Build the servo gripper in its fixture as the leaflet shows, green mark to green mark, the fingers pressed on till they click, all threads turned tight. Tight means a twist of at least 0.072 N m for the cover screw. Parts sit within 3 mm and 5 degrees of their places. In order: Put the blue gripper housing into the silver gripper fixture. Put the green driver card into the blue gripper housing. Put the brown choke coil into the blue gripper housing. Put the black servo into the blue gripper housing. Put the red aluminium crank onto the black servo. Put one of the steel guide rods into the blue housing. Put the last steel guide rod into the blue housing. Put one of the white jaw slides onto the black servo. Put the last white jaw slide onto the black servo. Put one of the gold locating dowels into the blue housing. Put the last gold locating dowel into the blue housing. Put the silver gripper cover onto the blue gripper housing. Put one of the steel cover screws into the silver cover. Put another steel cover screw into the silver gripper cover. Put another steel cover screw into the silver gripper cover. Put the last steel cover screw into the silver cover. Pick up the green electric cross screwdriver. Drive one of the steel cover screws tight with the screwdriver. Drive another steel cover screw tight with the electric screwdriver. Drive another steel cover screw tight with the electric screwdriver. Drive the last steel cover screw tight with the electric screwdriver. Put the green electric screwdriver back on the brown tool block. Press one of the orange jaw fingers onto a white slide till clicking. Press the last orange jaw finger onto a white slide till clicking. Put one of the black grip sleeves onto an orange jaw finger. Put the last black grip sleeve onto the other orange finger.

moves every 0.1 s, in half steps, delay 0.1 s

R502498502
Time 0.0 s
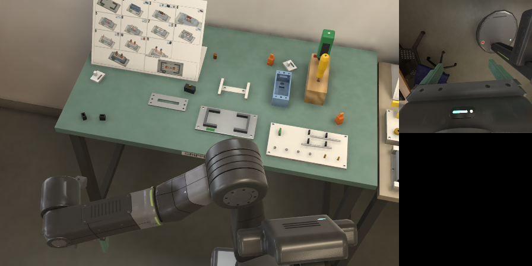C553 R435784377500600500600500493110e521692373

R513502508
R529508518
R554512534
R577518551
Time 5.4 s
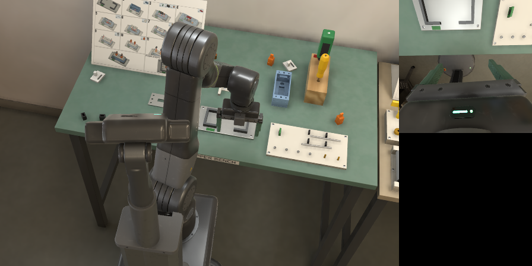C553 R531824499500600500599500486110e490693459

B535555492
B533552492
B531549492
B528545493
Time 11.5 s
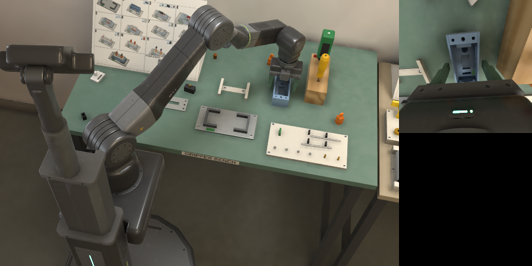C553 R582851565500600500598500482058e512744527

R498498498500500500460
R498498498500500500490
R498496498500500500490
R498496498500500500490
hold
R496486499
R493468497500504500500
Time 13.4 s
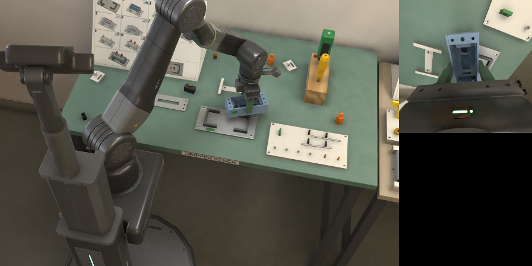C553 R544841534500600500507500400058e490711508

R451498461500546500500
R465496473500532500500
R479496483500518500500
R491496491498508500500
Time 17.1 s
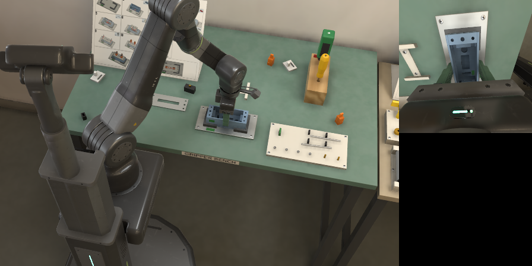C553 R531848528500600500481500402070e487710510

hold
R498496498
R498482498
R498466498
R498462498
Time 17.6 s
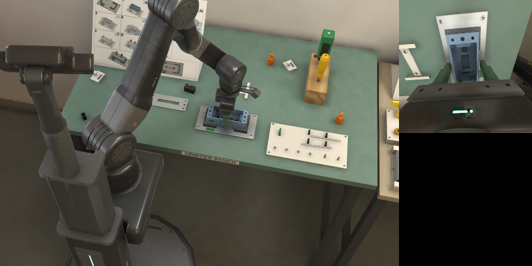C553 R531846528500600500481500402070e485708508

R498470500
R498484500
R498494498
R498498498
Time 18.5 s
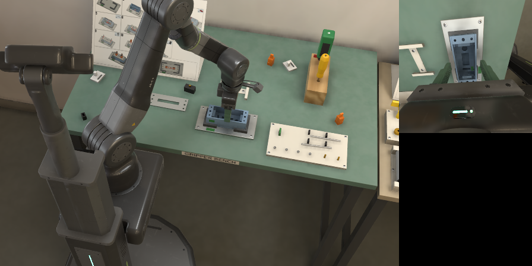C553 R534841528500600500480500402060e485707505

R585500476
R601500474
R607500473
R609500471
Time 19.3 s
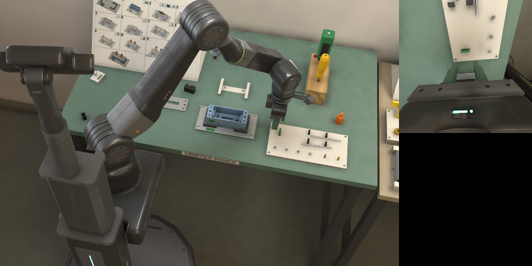C553 R575844517499600500480500402038e509721501

R517522495
R504512497
hold
R498498498
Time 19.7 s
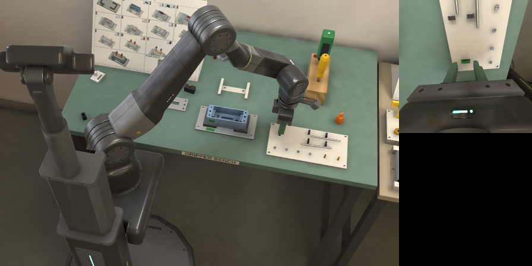C553 R577847517500600500480500402038e512724501

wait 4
R498512500
R498526500
R498530500
R498524498502500498500
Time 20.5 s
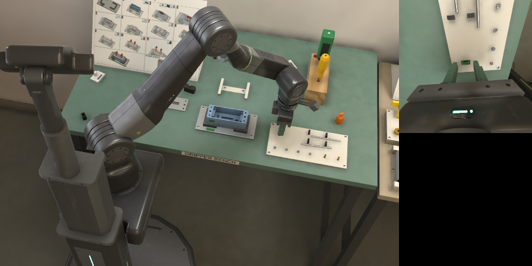C553 R577850517500600500480500402038e514727503

R498512498
hold
hold
R498498498500500500462
hold
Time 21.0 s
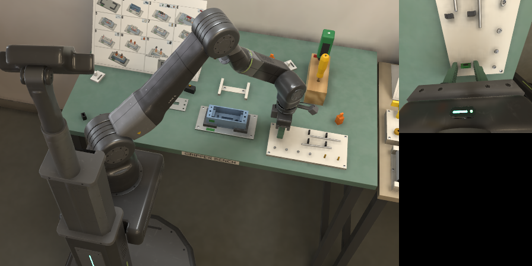C553 R577853517501600500480501402038e514727503

hold
hold
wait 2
R498496500
R498482500
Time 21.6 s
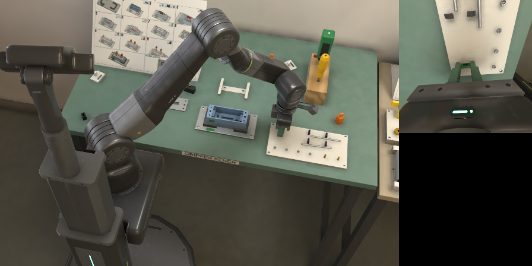C553 R577853517500600500480500402023e514727503

R496466499
R486446502
R469432507
R433440515
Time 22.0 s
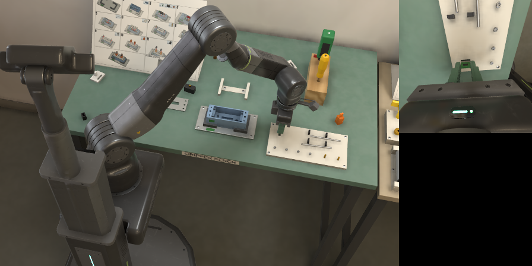C553 R576845517501600501480501402023e508720501

R398458522
R379478527
R375492528
R377500527
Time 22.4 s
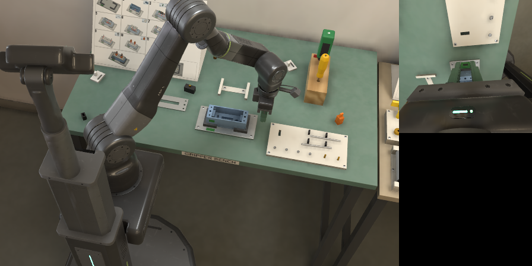C553 R554837522501600500480500402023e492709502

R381500527
R392498523
R410498518
R435498514
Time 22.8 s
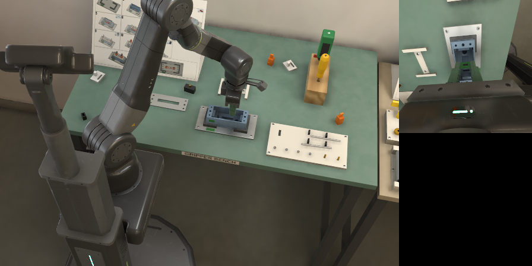C553 R530837528501600500480500402023e479704504

R459498509
R478500503
hold
hold
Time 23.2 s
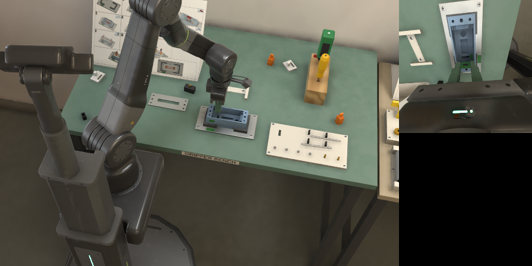C553 R523837530501600500480500402023e476702504

hold
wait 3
R500508500500498502500
R500520500501498506500
R500530498
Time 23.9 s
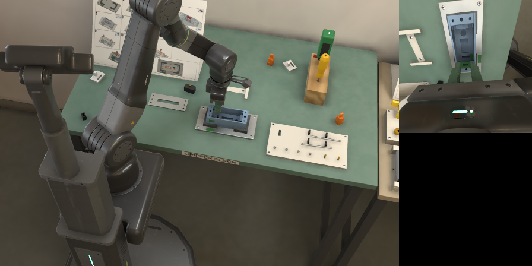C553 R523839530499600501481500402023e478704505

R498536498
R498532500
R498526500
R498516498
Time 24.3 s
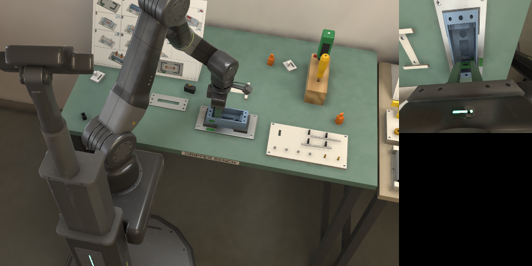C553 R523846530498600501481500402023e482708509

R498508498
R498502500
hold
R496500499
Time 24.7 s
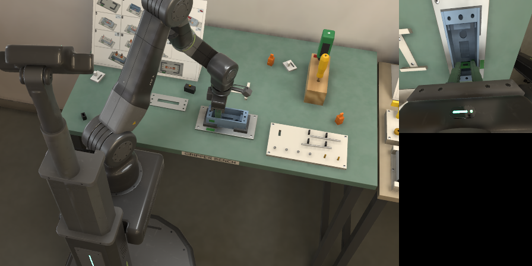C553 R523848530498600501481500402023e483708510

R497500496
hold
R499502496
R500502498
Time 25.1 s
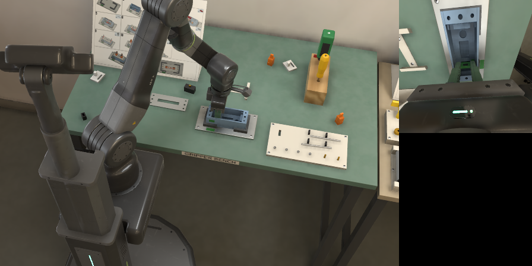C553 R523848530498600501481500402023e483708510

R498504500
R498510500
R498516500
hold
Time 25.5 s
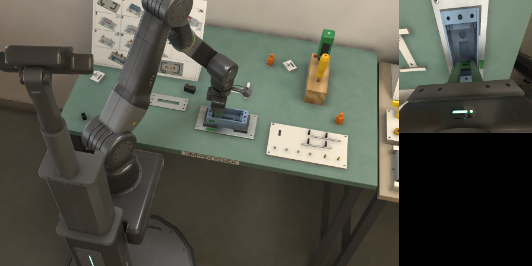C553 R523849530498600501481500402023e484709511

hold
R498500498502500500500
hold
hold
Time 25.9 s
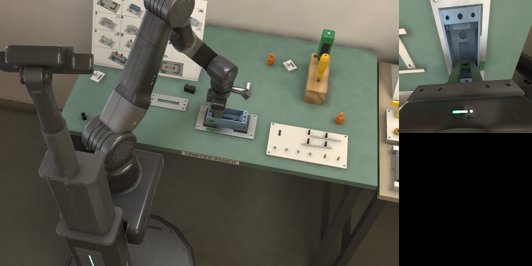C553 R523850530498600501481501402023e484709511

R498500498500500500510
R498500498500500500503
R498496498
R498478500
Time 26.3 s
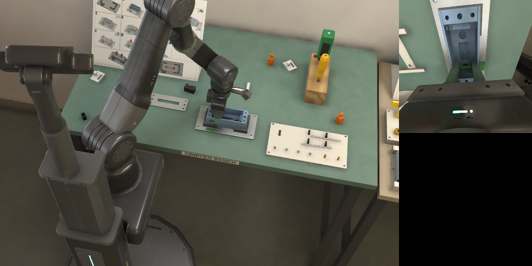C553 R523850530498600501481501402026e484709511

R498460500
R498456498
R498464498
R500478498
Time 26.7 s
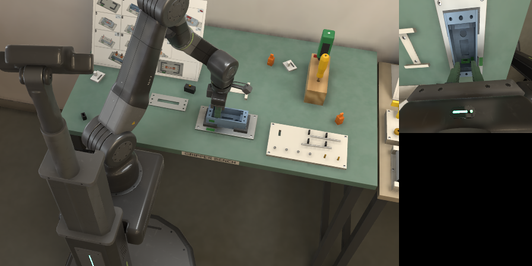C553 R523842530498600502481501402026e480705506

hold
hold
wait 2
R498498511500488498503
R498498525499474496500
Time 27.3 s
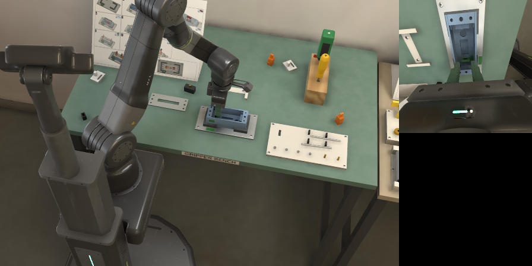C553 R523841530498600501482501402026e479705506

R501500542499456494500
R500500553501444492500
R499500561501436492500
R500498565503432491500
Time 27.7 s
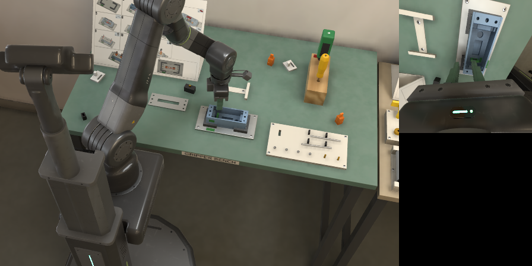C553 R523841540502600501517501401029e477706512

R500498565503432491500
R500498563505432491500
R500498565507432493500
R500498565507432495500
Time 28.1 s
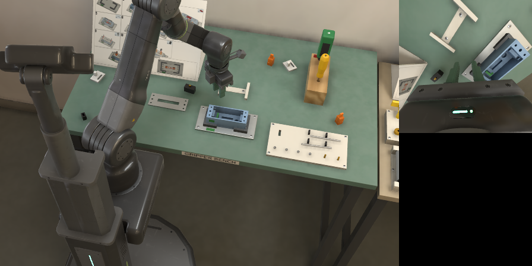C553 R524841554507600506563500423029e476709517

R498498567507432495500
R498498565509432494500
R496498565510432496500
R496498565510432496500
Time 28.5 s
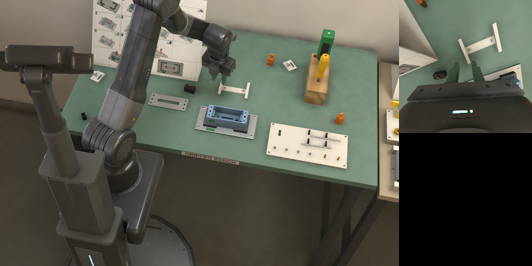C553 R524841569505599514593500463029e477712522

R496498565510432498500
R494498564508432499500
R496496563510432500500
R494496564511432502500
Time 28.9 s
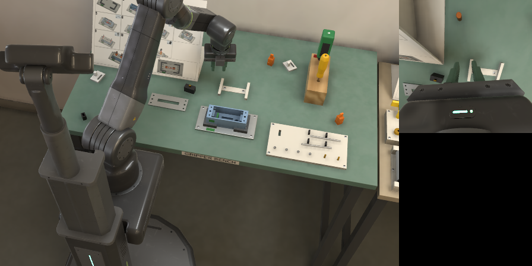C553 R523841583497598521599500513029e479717527

R496498563509432503500
R494500562509432505500
R494502562509432505500
R493504560507434505500
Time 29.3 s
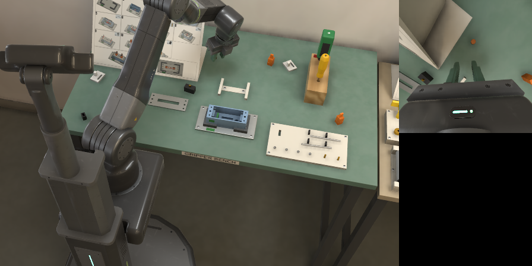C553 R522841597483596522580500560029e483725534

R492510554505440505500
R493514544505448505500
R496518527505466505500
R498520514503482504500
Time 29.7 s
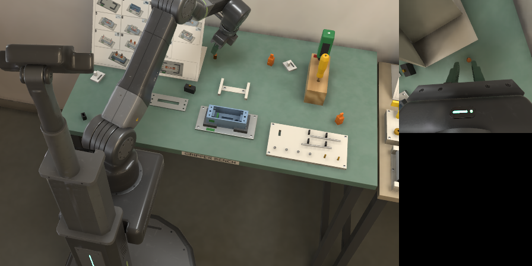C553 R522844608471594516549500587029e487736542

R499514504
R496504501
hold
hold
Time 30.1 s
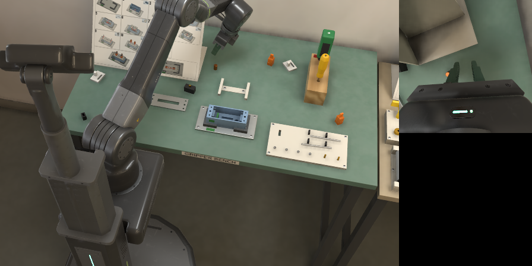C553 R521846609469594515544500590029e487738543

hold
hold
hold
R500498486499510496500
R500500472497522492500
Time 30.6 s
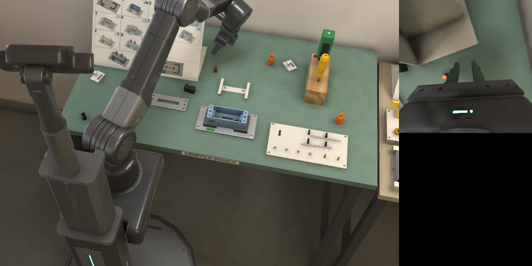C553 R522847608470594516547500588029e487737542

R498500452494536489500
R499500439490548487500
R498500438488550488500
R498500446490544487500
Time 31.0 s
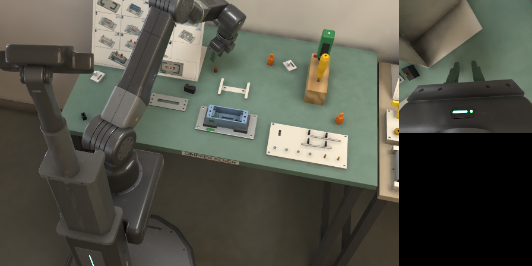C553 R522847597483597517572500569029e483728537

R498500460493532491500
R498498472493520495500
R499500484496510499500
hold
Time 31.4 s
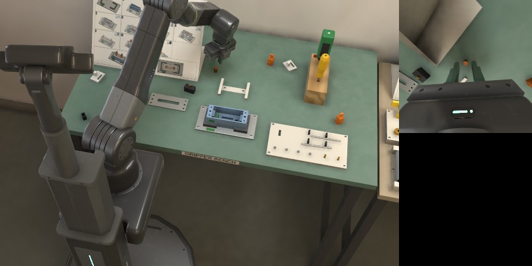C553 R521847591490598515583500556029e481724534

hold
hold
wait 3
R500512500
R500524500
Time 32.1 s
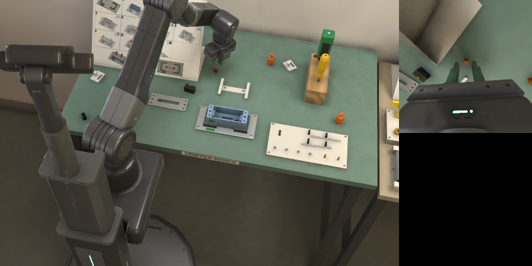C553 R522848591490598515583500556029e481725535

R500528498
R500522498
R500512498
R498504498
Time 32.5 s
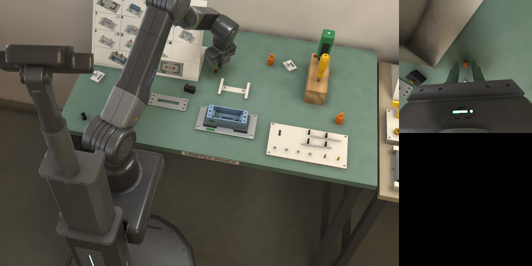C553 R522853591490598514583500556029e483728537

hold
hold
R498498498500500498471
hold
hold
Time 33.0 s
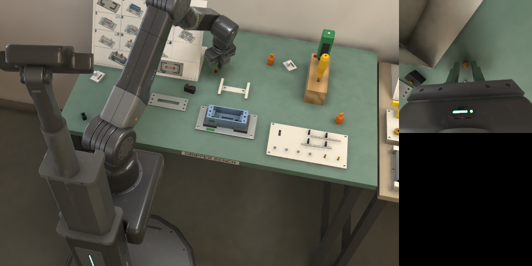C553 R522854591491599514583500556029e482727537

hold
hold
hold
hold
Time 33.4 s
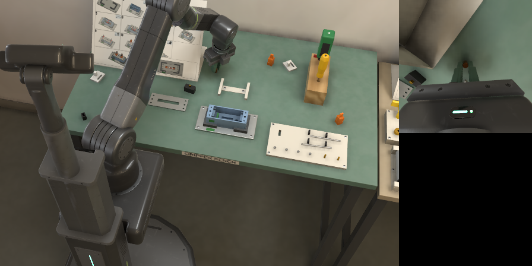C553 R522853591491599514583500556013e482727537

hold
R500496498
R507484493500506500500
R518470487500514500500
R542464469500532500500
R567464451502550500500
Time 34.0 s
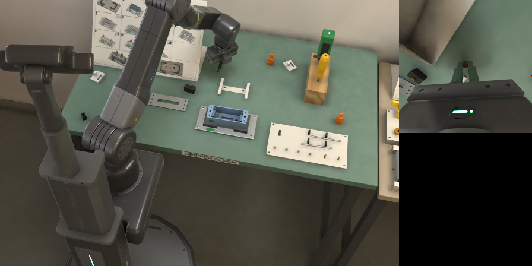C553 R526849587493599515589500545013e483724533

R585470438502562500500
R591476433500568500500
R593480433498570500500
R593478433500568500500
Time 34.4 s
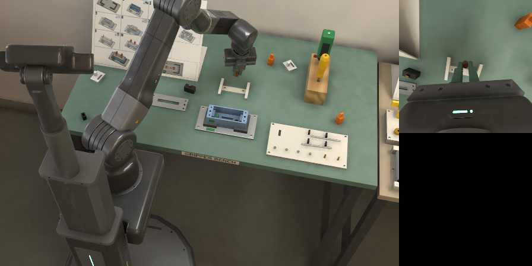C553 R546843574500598517600500498013e491721524

R592478431500568500500
R592478431500568498500
R593478433500568498500
R589478433500568498500
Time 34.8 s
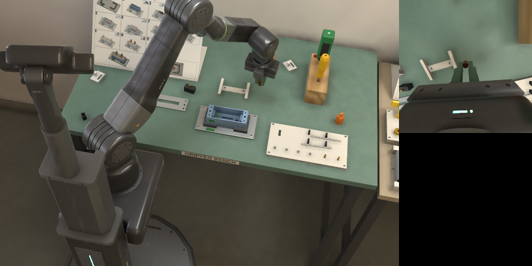C553 R566839559509598515586500449013e498721516

R577482439500560500500
R565484449500550500500
R545488465500536498500
R527492478500522498500
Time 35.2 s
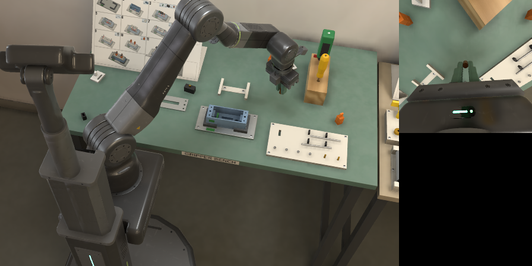C553 R581836548514598511561500421013e504723512

R512494488500510500500
hold
hold
hold
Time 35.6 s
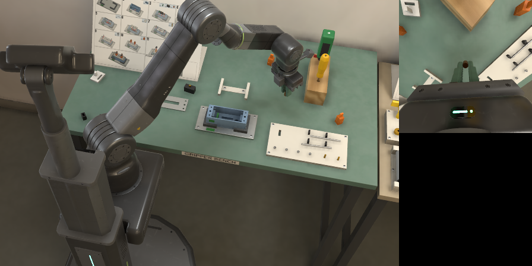C553 R583836547514598510557500418013e505723511

B500503500
B498511500
B497522500
R494494499500500498500 B495534500
B494544500
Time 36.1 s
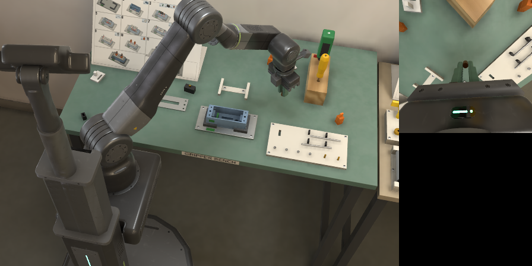C553 R576836547514598510558500418013e496723512

B492553500
B491559500
B491563499
B491565499
